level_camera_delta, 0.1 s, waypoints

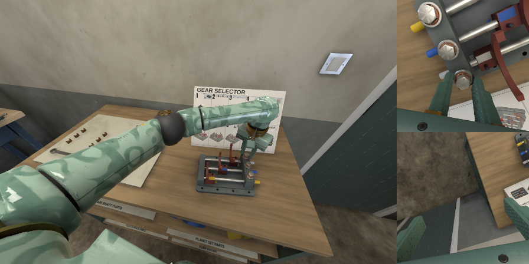R 509 43 210, 0 100 0, -93 0 36, 110. L 200 425 349, 0 100 1, -74 0 68, 27. Base. Camera 524, 0 66 75, 100 0 0

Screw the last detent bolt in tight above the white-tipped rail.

R499500500500500500500 L499500500499400499500 B500499501
